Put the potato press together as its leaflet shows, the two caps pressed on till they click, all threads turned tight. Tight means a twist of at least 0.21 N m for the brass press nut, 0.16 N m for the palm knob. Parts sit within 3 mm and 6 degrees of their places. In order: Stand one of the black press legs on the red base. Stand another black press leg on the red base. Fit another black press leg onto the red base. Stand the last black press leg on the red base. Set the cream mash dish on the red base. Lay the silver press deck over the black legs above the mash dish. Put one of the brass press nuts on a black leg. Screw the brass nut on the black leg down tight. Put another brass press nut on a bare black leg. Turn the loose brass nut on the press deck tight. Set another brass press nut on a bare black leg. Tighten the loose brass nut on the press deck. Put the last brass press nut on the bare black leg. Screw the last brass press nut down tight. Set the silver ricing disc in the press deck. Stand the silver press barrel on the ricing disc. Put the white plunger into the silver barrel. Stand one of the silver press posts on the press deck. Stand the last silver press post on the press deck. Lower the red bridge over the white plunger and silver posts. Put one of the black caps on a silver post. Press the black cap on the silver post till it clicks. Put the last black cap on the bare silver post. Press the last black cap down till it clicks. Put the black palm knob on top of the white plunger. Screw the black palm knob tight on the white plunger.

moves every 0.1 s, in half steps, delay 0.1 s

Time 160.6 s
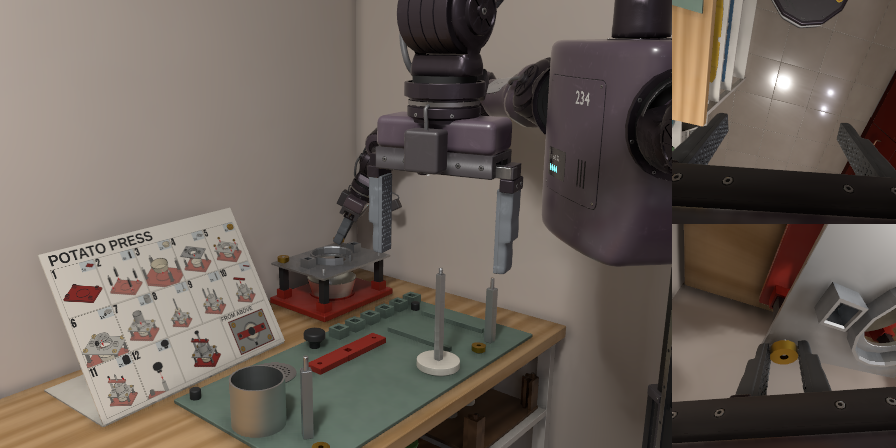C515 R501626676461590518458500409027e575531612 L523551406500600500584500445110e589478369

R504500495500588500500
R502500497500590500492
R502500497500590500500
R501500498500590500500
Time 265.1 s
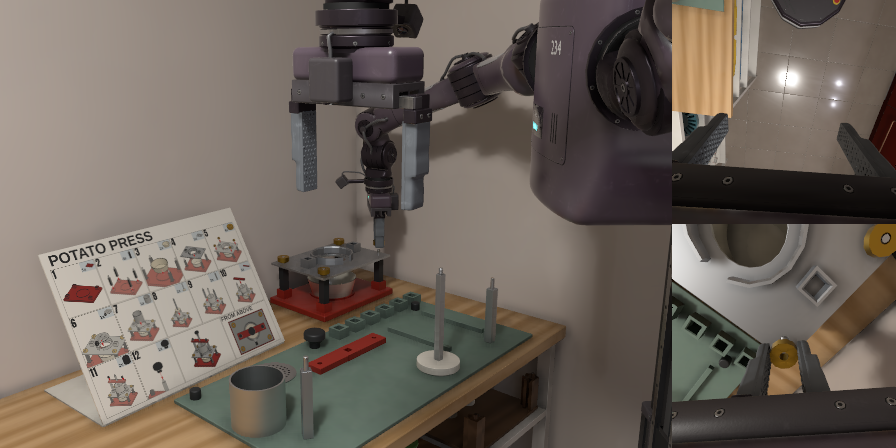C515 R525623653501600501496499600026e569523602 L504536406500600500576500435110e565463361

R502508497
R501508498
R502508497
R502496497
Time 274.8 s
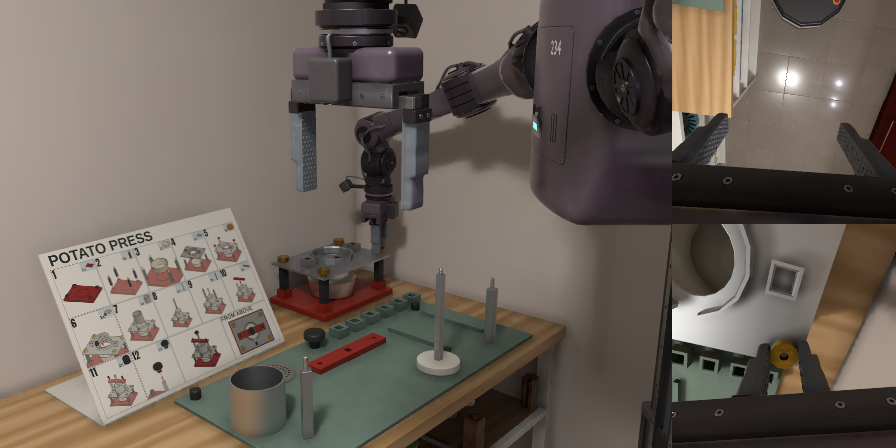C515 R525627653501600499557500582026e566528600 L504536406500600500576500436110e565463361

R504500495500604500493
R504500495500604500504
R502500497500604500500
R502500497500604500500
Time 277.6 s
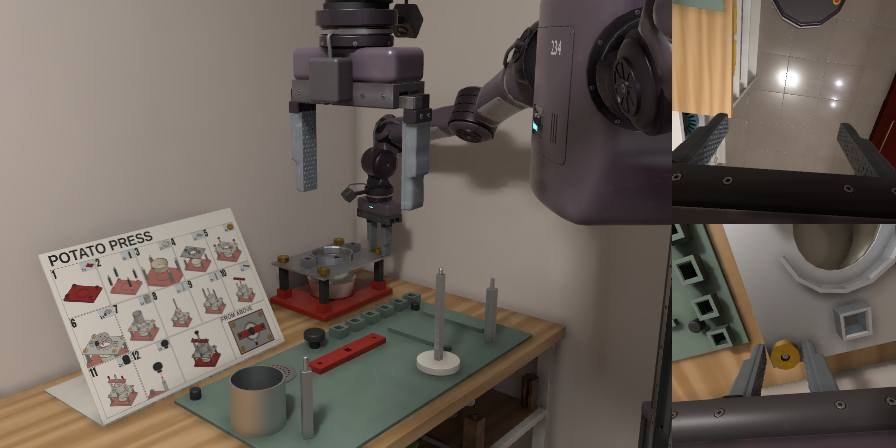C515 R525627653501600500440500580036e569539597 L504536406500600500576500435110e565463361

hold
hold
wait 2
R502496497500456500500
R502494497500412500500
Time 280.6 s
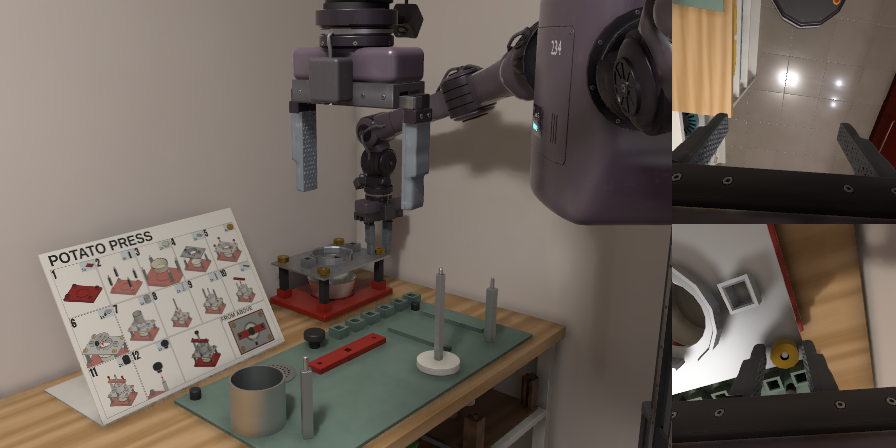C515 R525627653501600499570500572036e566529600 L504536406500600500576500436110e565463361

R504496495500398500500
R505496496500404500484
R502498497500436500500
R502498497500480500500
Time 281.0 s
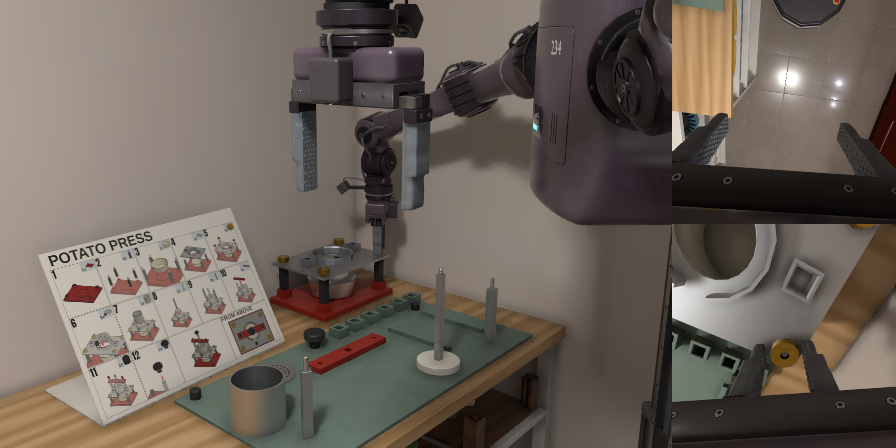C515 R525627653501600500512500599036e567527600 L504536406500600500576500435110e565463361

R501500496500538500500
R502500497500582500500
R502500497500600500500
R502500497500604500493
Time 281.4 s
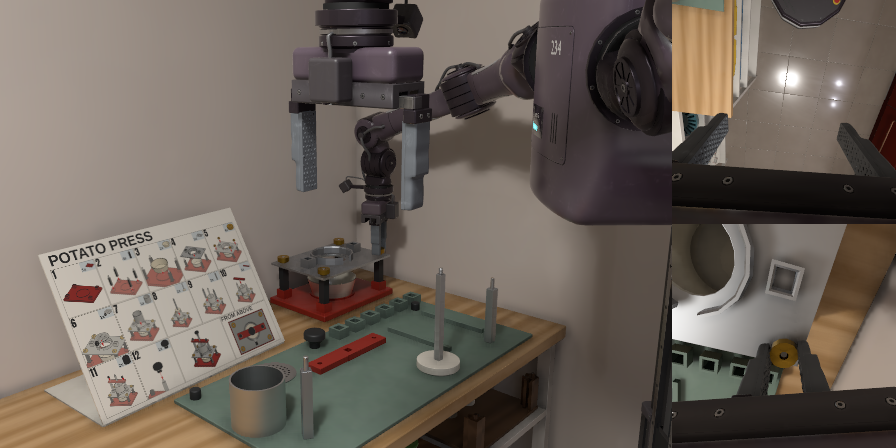C515 R525627653501600499557500582026e565528599 L504536406500600500576500436110e565463361

R502500497500606500504
R502500497502606501500
R502500497502604501500
R504500498500604500500
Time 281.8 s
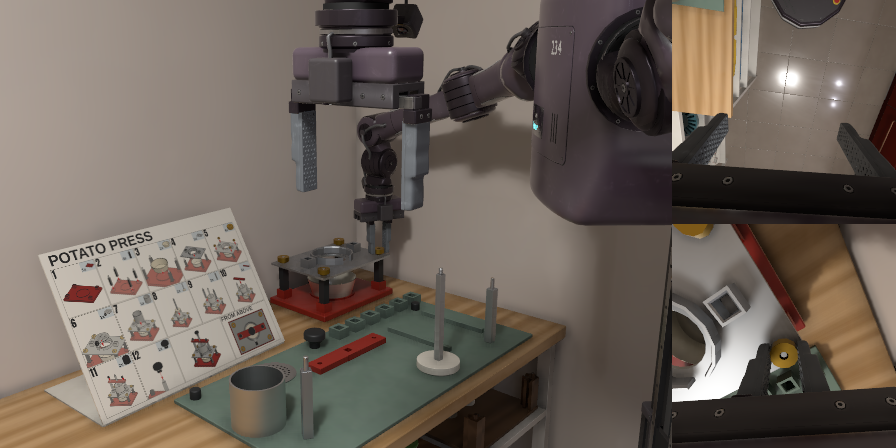C515 R525627653500600500598500517025e567530599 L504536406500600500576500435110e565463361

R504500498499604502500
R502500497500604500500
R502500497500604500500
R504500495500604500500
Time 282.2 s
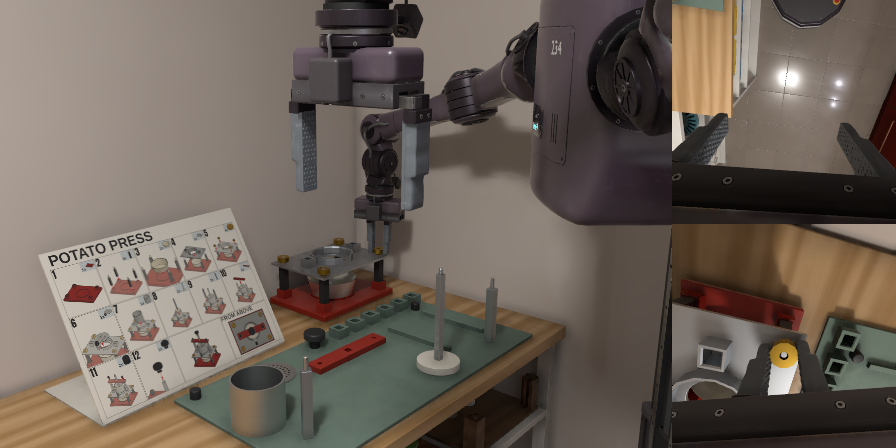C515 R525627654499600500582500442025e567532599 L504536406500600500576500436110e565463361

R505500496500604500500
R505500496500604500500
R505500496500604500500
R504500495500604500500
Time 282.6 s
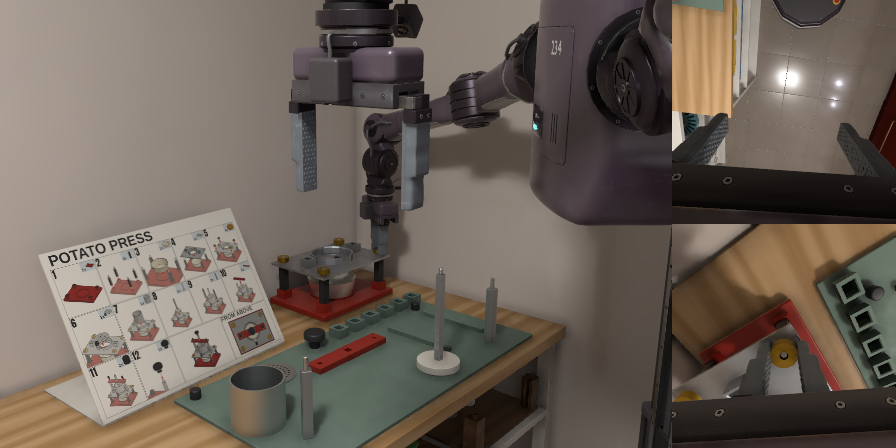C515 R525627654499600500517501401025e569533599 L504536406500600500576500436110e565463361

R504500495500604500500
R504500495499604502500
R505500496499604502500
R504500495500604500500
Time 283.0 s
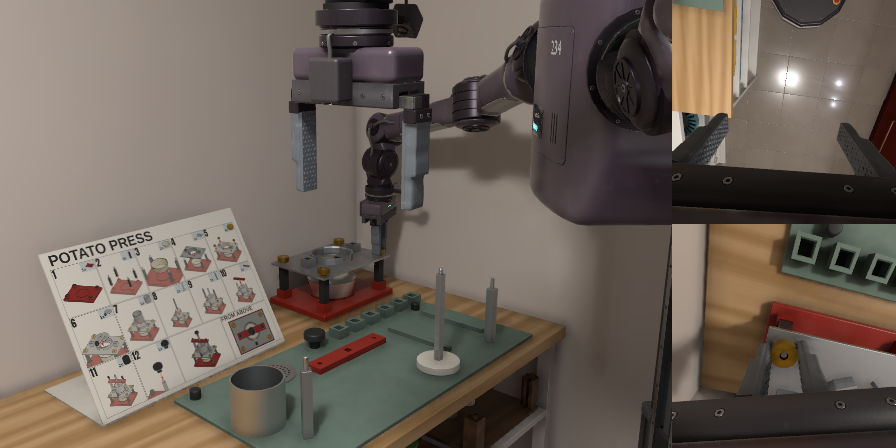C515 R525627654499600501442501419025e570535599 L504536406500600500576500435110e565463361

R504500495500604500500
R504500495499604502500
R504500495499604502500
R504500495500604500500
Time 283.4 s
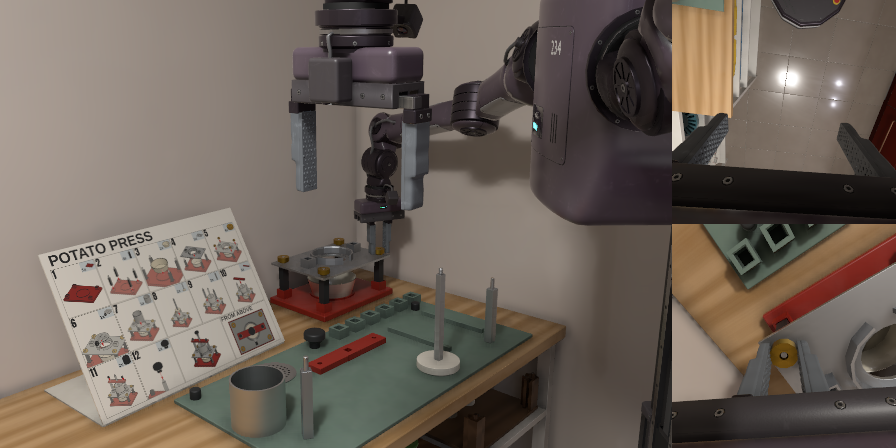C515 R525627654501600501400501494025e569537598 L504536406500600500576500435110e565463361

R504500495500604500500
R504500495500604500500
R504500495500604500500
R504500495500598500511
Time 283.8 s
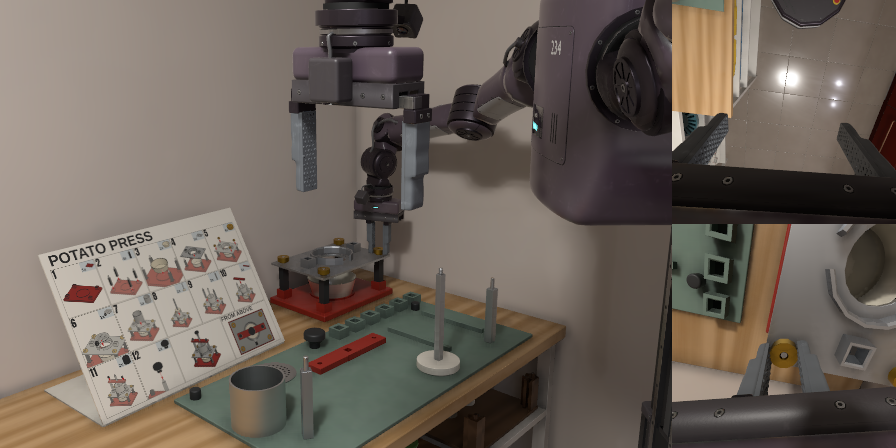C515 R525627654501600501419500559025e568538597 L504536406500600500576500435110e565463361

R504500495500564500500
R504500495502526501500
hold
R504500495500500500500
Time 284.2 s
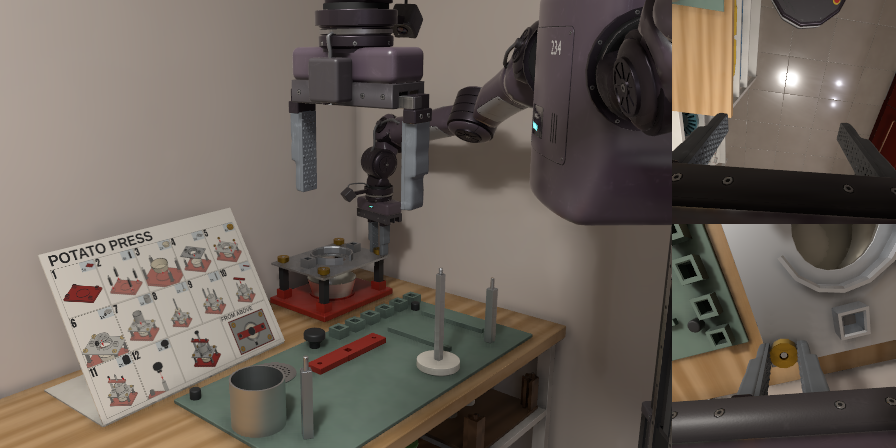C515 R525627653501600501440500580036e569539597 L504536406500600500576500435110e565463361

hold
hold
hold
hold
R502494497500456500500
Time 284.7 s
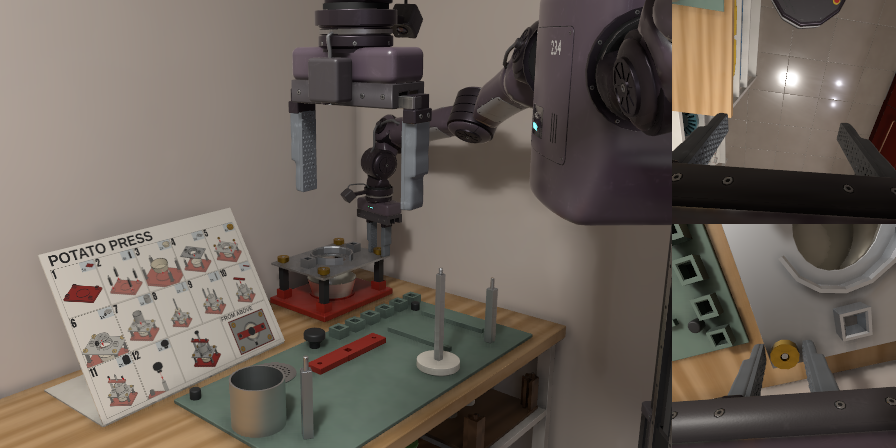C515 R525627653501600501440500580036e569539597 L504536406500600500576500436110e565463361

R502494497500412500500
R504494498500398500500
R505496496500398500500
R502496497502396501500
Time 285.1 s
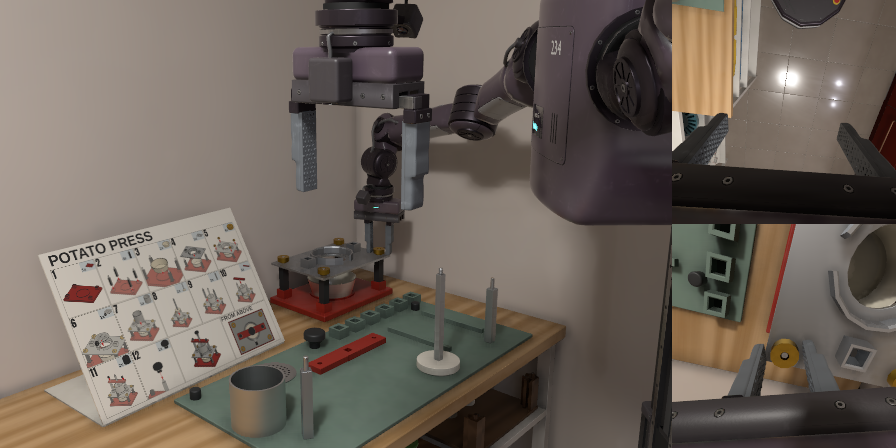C515 R525627653501600501402500521036e569537597 L504536406500600500576500435110e565463361

R504498498502396501500
R504498498500396500500
R502498497500396500500
R502496497500396500500
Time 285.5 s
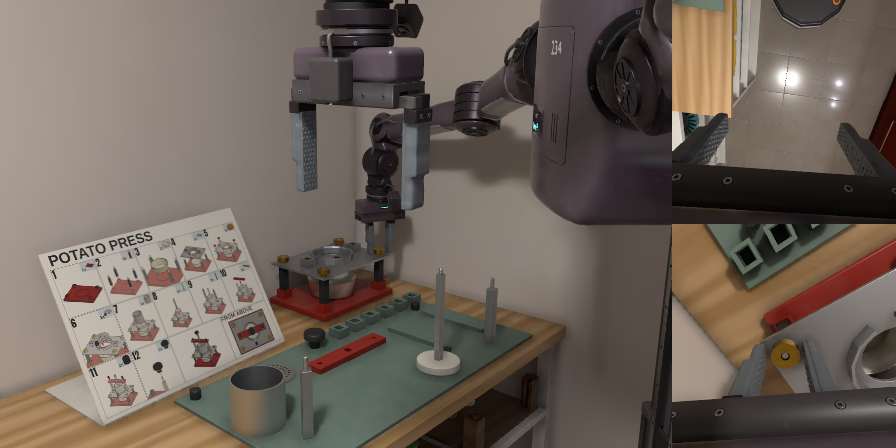C515 R525627653499600501416500445036e570536598 L504536406500600500576500436110e565463361

R502496497500396500500
R502496497500396500500
R502496497502396501500
R502498497502396501500
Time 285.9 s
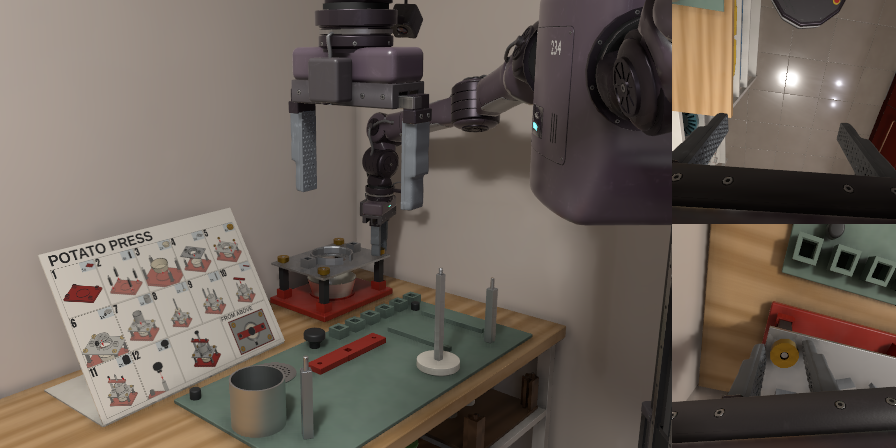C515 R525627654499600500480500402036e570534599 L504536406500600500576500436110e565463361

R505498496501396498500
R502496497501396498500
R502496497500396500500
R502498497500396500500
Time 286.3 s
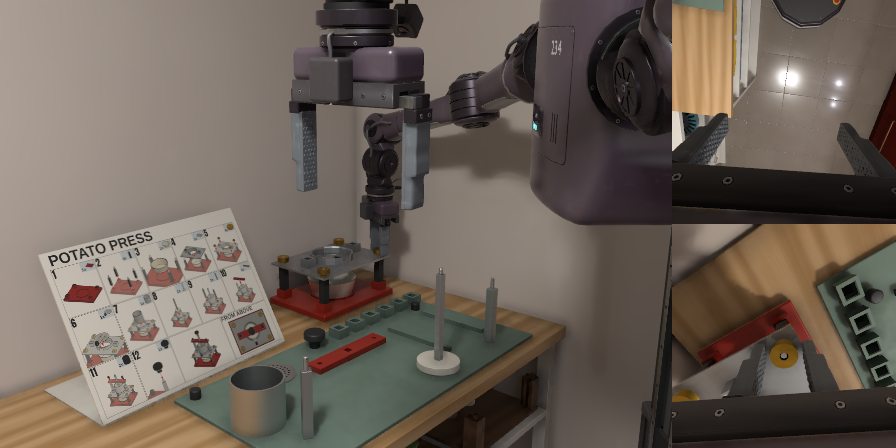C515 R525627653499600500556500417036e568532599 L504536406500600500576500435110e565463361

R502498497502396501500
R502496497502396501500
R504496495500396500500
R502498497500396500500
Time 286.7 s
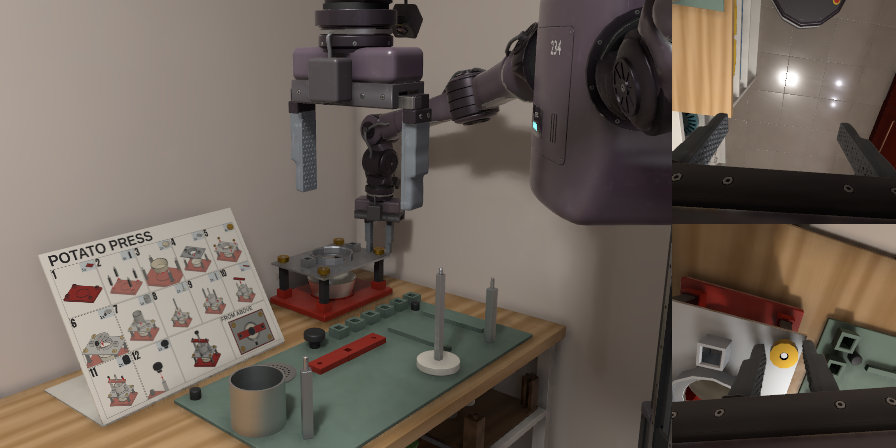C515 R525627653500600499598500481036e567531599 L504536406500600500576500436110e565463361

R501498496500396500500
R501496496500396500500
R502496497502396501500
R504498495502396501500
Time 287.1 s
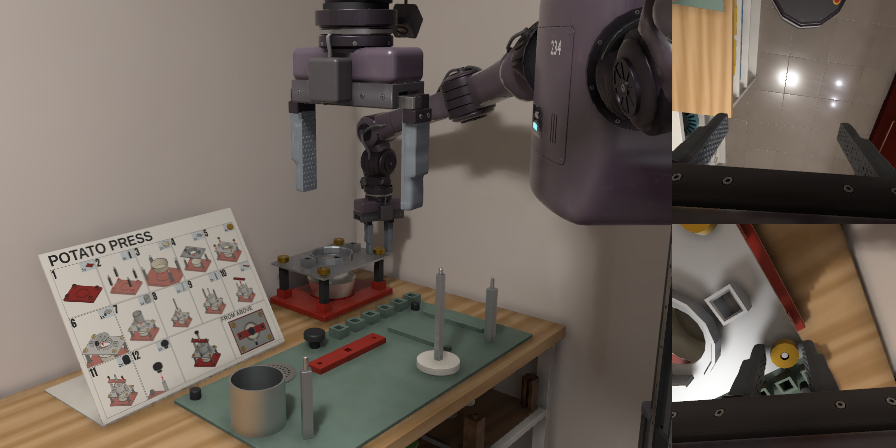C515 R524627653500600499583500556036e566529600 L504536406500600500576500436110e565463361

R506498495500396500500
R504496495500396500500
R502496497500404500484
R502498497500438500500
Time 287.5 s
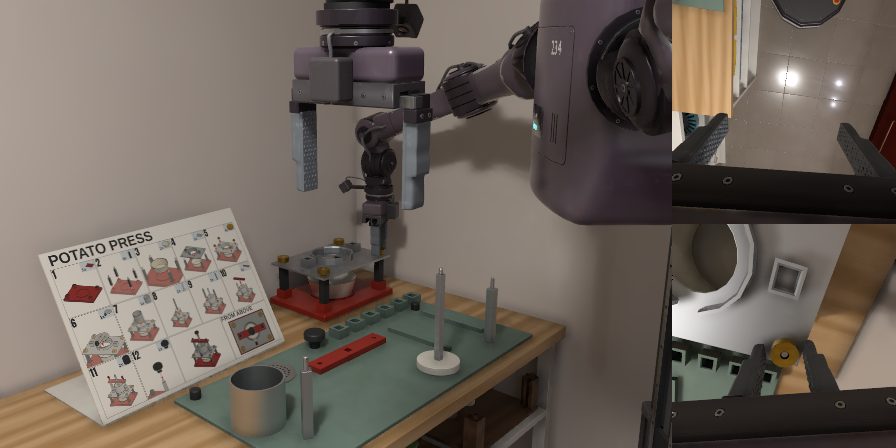C515 R525627653501600500515500599036e566527600 L504536406500600500576500436110e565463361

R502498497500482500500
R502498497500536500500
R502500497500582500500
R502500497502602501500
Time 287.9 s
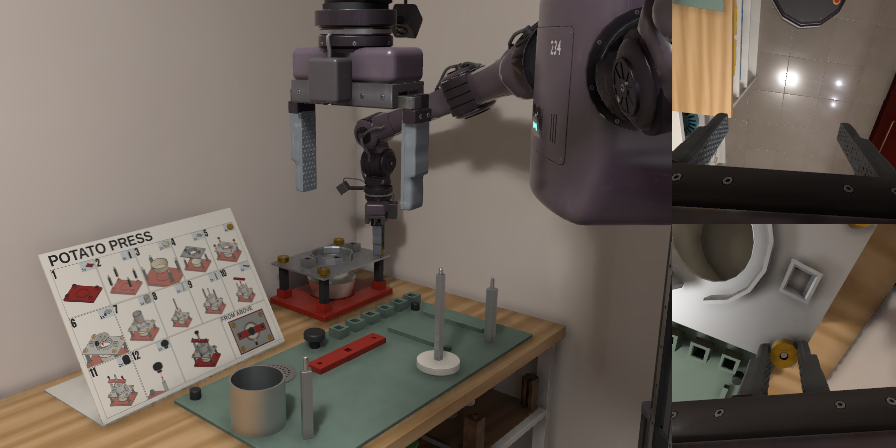C515 R525627653501600499549500587025e565528600 L504536406500600500576500435110e565463361

R502500497502604501494
R502500497500604500500
R502500497500604500500
R502500497500604500500
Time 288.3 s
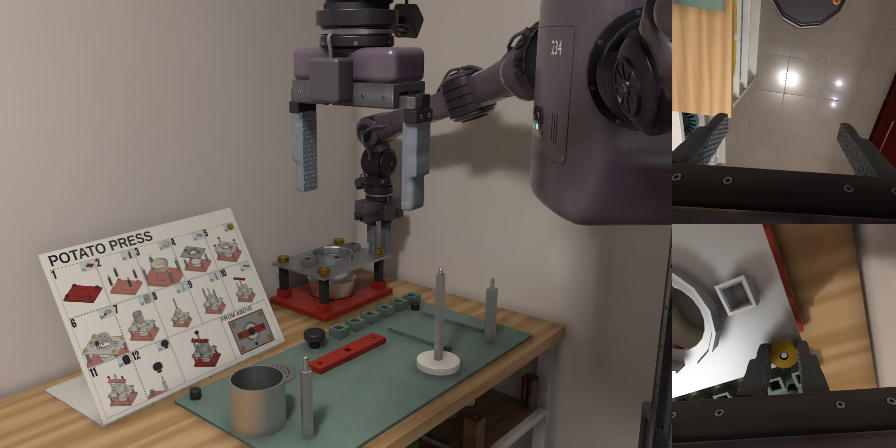C515 R525627653500600499593500537025e566530599 L504536406500600500576500436110e565463361

R502500497500604500500
R502500497500604500500
R504500498500604500500
R505500496500606500500
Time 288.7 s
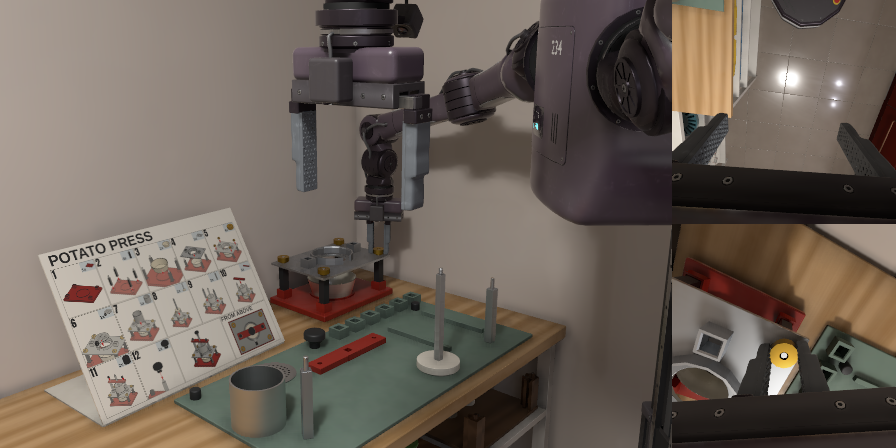C515 R525627654500600499592500460025e566532599 L504536406500600500576500436110e565463361

R505500496500606500500
R505500496500604500500
R504500495500604500500
R504500495500604500500
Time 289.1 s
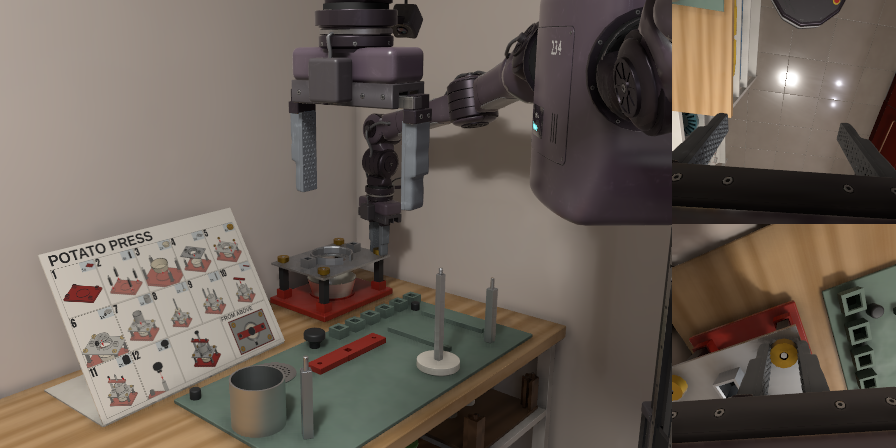C515 R525627654499600500526500403025e568533599 L504536406500600500576500436110e565463361

R504500495500604500500
R505500496500604500500
R505500496499604502500
R505500496500604500500
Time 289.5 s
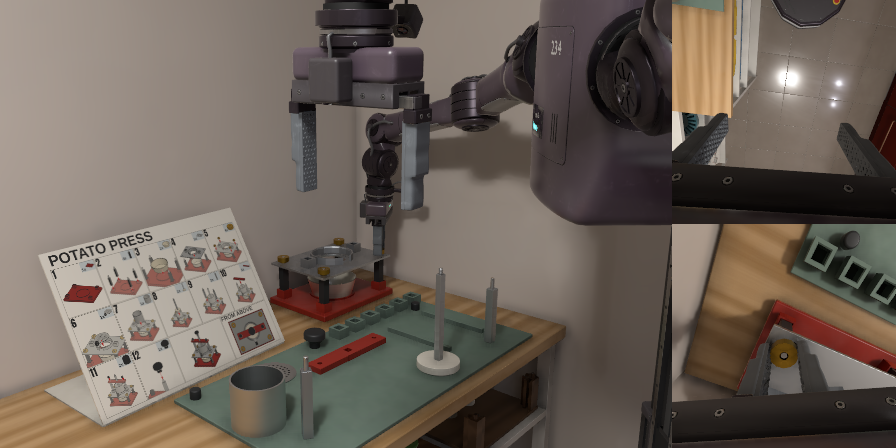C515 R525627654499600501459500409025e569535599 L504536406500600500576500436110e565463361

R504500495500604500500
R504500495500604500500
R504500495500604500500
R504500495500604500500
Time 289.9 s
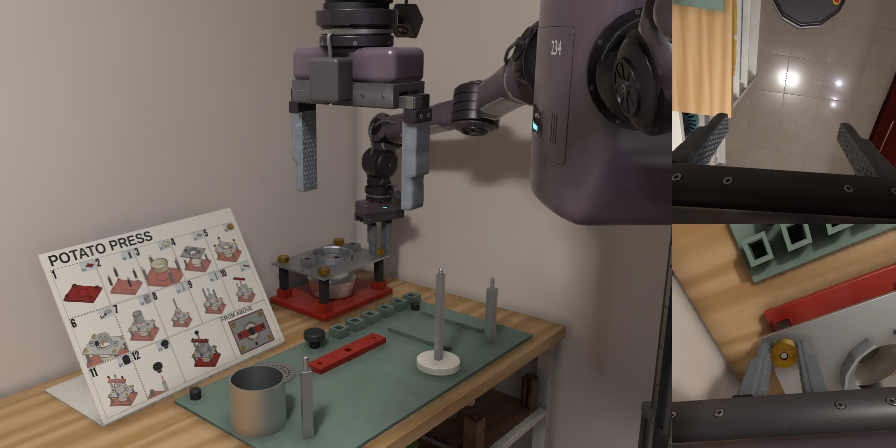C515 R525627654500600501406501465025e569536598 L504536406500600500576500435110e565463361

R504500495500604500500
R504500495500604500500
R504500495500604500500
R504500495500604500500
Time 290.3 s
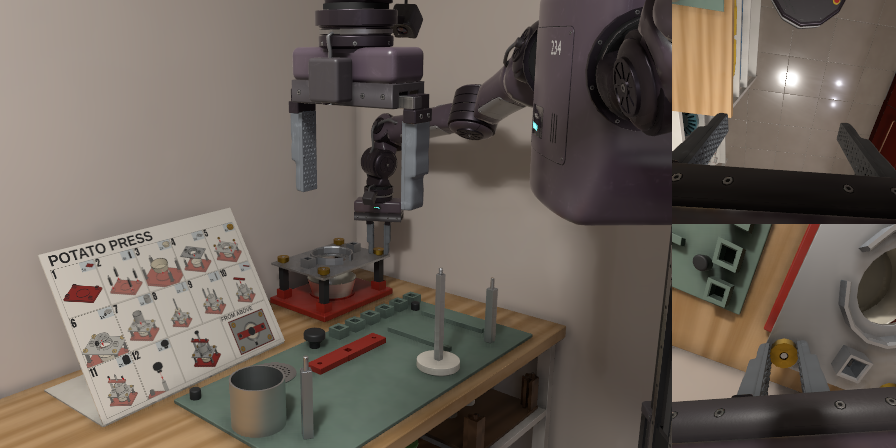C515 R525627653501600501409501542025e569538597 L504536406500600500576500435110e565463361

R504500495500598500511
R504500495500564500500
R504500495502526501500
R504500495502506501500
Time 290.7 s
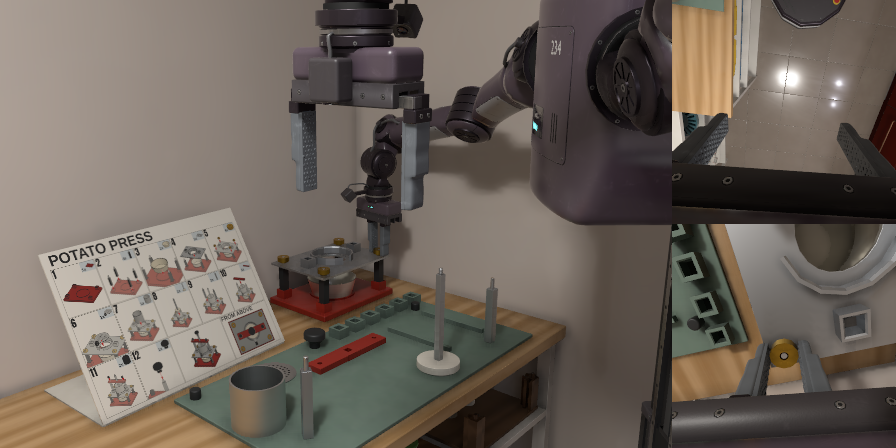C515 R525628653501600501439500580036e569539597 L504536406500600500576500435110e565463361

hold
hold
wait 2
R502496497500456500500
R504494495500412500500
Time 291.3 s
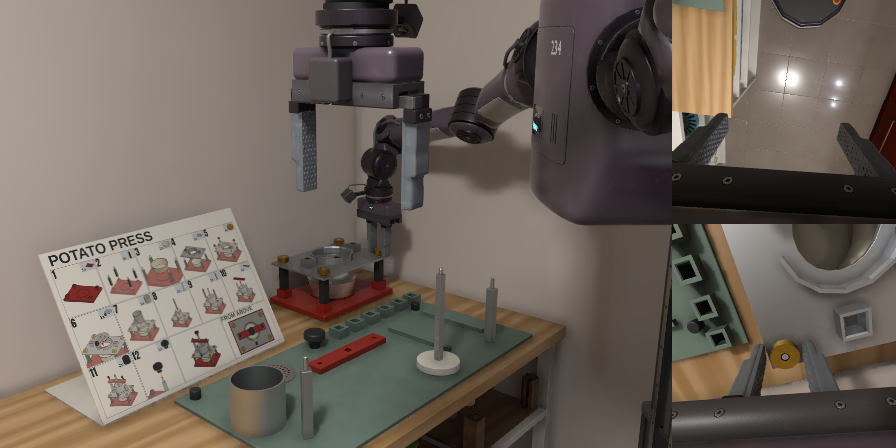C515 R525628653501600501436500577036e569539597 L504536406500600500576500436110e565463361

R504494498500396500500
R504496498500394500500
R504496498500394500500
R502496497500394500500
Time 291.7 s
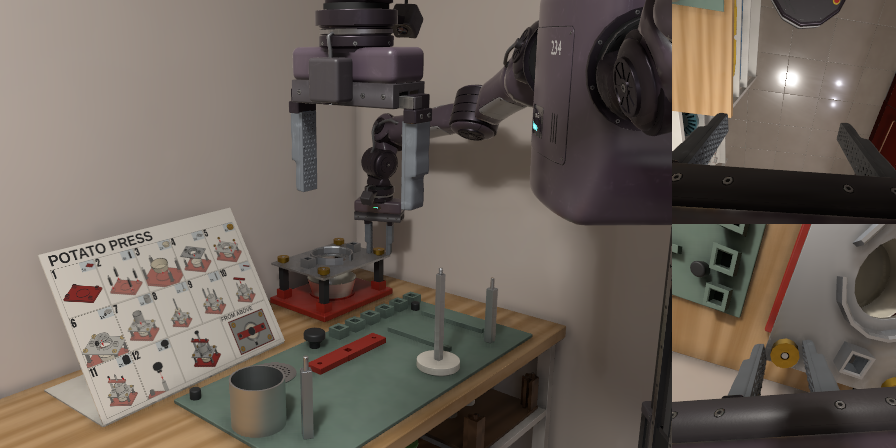C515 R525627653500600501400500500036e570537598 L504536406500600500576500436110e565463361

R502496497500394500500
R504498498502394501500
R504498498502394501500
R505498496501394498500
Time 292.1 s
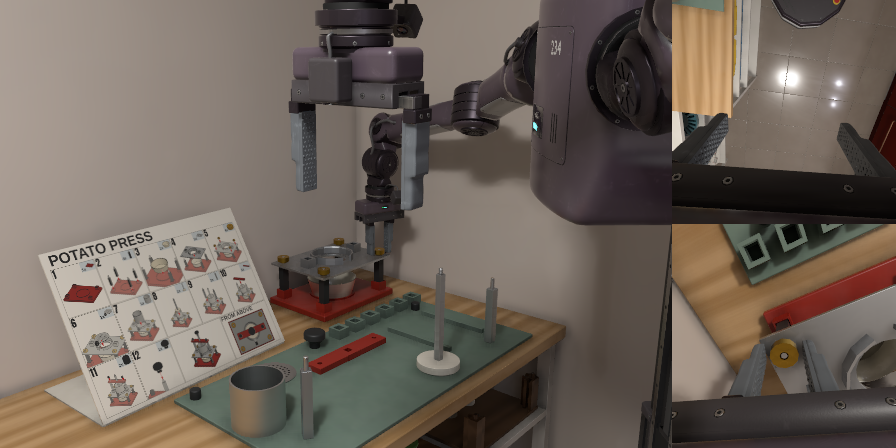C515 R525627654499600501431500428036e570535598 L504536406500600500576500435110e565463361

R502496497500396500500
R502496497500396500500
R502496497500394500500
R501498496502394501500
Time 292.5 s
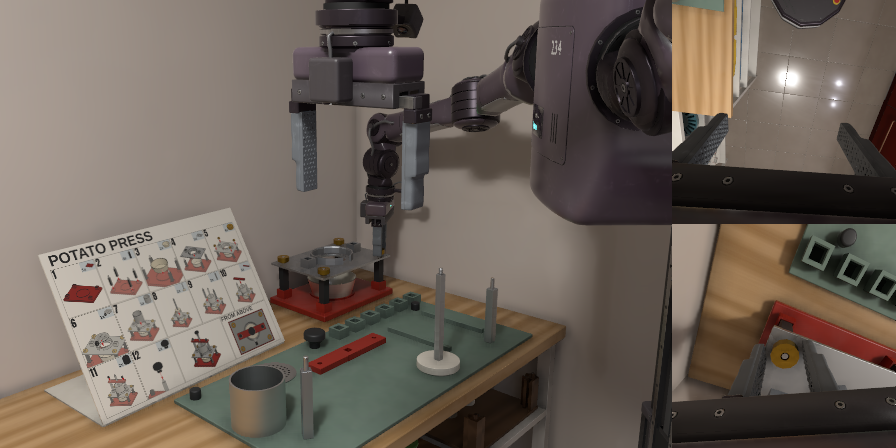C515 R525627654499600500493500400036e568534599 L504536406500600500576500435110e565463361

R501498496502394501500
R505498496501394498500
R504496498500394500500
R502496497500394500500
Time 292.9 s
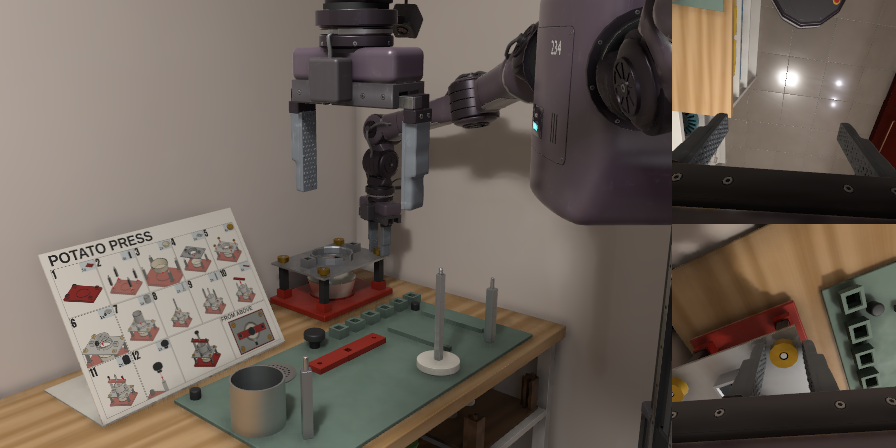C515 R525627654499600500567500426036e567532599 L504536406500600500576500436110e565463361

R502496497502394501500
R502498497502394501500
R504498495500394500500
R502496494500396500500
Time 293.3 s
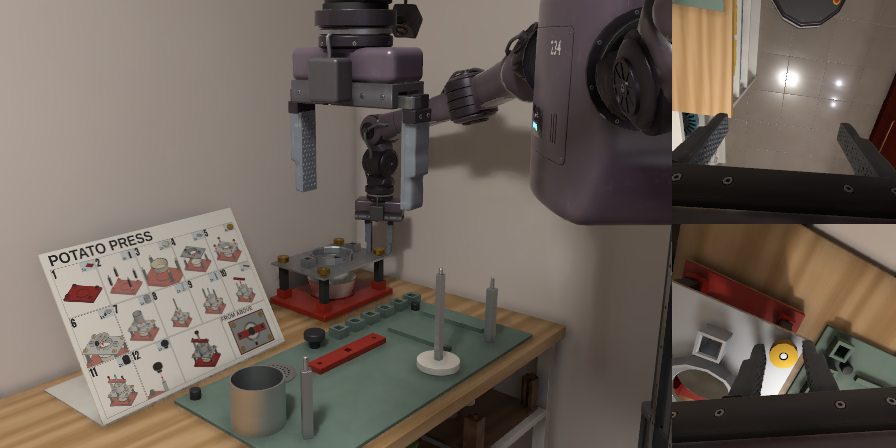C515 R525627654500600499600500497036e566531599 L504536406500600500576500435110e565463361

R501496496502396501500
R502498497502394501500
R505498496501394498500
R502496497500400500484
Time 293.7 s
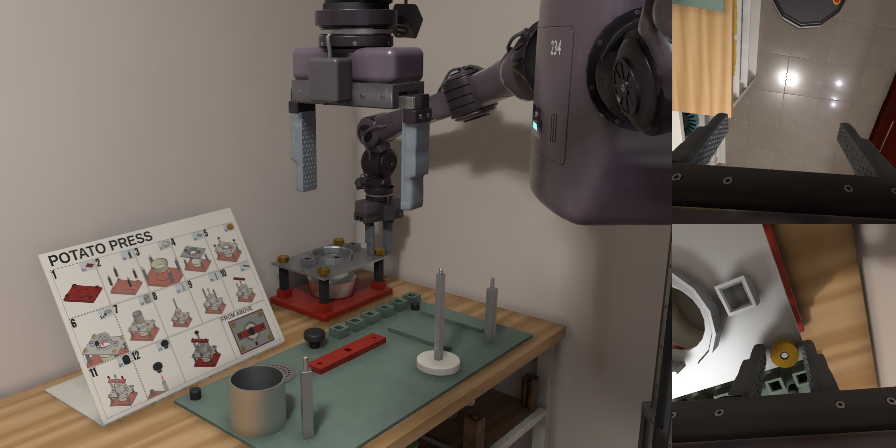C515 R525627653500600499572500570036e566529600 L504536406500600500576500436110e565463361

R502496497500436500500
R504498495500482500500
R504500495500538500500
R504500495500584500500
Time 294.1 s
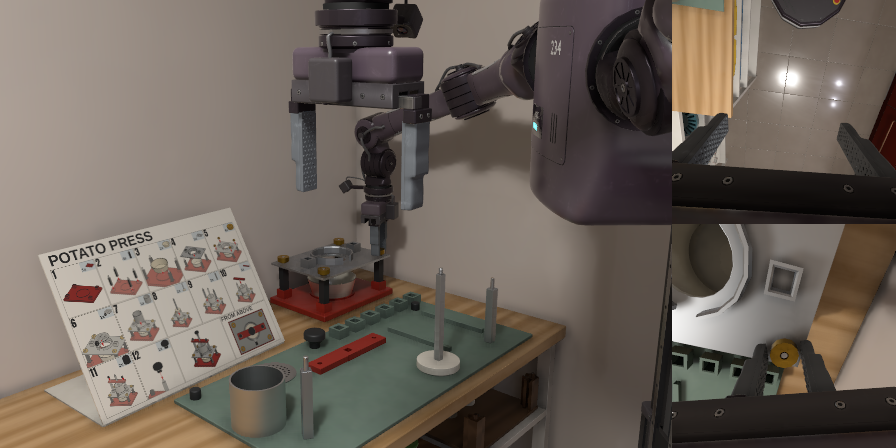C515 R525627653501600499545500589027e566528600 L504536406500600500576500436110e565463361

R502500497500606500500
R502500497500610500492
R502500497500608500500
R504500495500606500500
